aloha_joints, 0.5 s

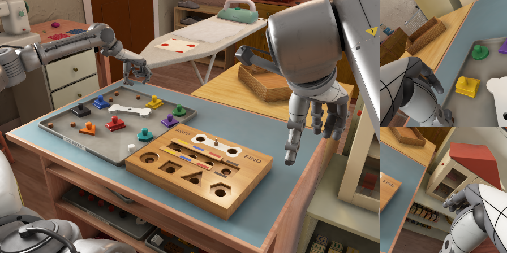R joints 90 92 -54 108 -87 85 -140, 529 -321 292, 0 0 -100, 100 0 0, 104, tips 9 -10 133, 25 112 135, 7 113 135, -11 113 131. L joints 63 71 -48 73 97 -60 -16, 757 483 84, 4 -4 -100, -88 48 -5, 18, tips 16 -27 122, 18 -75 123, 7 -47 80, -11 -43 71. Torso joints 543. Camera 33 -536 611, 61 61 -50, 71 -70 1
[1.095, 1.241, -0.839, 1.280, 1.693, -1.056, -0.278, 0.17, 0.016, -0.027, 0.122, 0.018, -0.075, 0.123, 0.007, -0.047, 0.080, -0.011, -0.043, 0.071, 1.567, 1.608, -0.936, 1.885, -1.527, 1.483, -2.443, 1.00, 0.009, -0.010, 0.133, 0.025, 0.112, 0.135, 0.007, 0.113, 0.135, -0.011, 0.113, 0.131, 0.543]

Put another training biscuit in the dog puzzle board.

[1.064, 1.175, -0.872, 1.143, 1.671, -0.979, -0.335, 0.17, 0.016, -0.027, 0.122, 0.018, -0.075, 0.123, 0.007, -0.047, 0.080, -0.011, -0.043, 0.071, 1.566, 1.609, -0.936, 1.887, -1.526, 1.481, -2.442, 1.00, 0.009, -0.010, 0.133, 0.025, 0.112, 0.135, 0.007, 0.113, 0.135, -0.011, 0.113, 0.131, 0.544]
